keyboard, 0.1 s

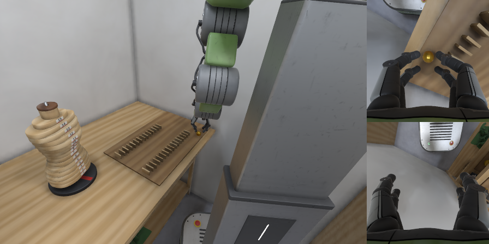R 457 437 696, 0 100 0, -100 0 5, 126, tips 18 -74 147, 18 74 147, -18 74 147, -18 -74 147. L 145 578 860, 0 100 0, -100 0 1, 30, tips 19 23 147, 18 -23 147, -18 -24 147, -18 23 147. Base. Camera 637, 4 53 85, 100 -8 0

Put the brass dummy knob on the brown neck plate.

L> f7 x10 thumb 0 -2 0 index 0 2 0 middle 0 2 1 ring 0 -2 0
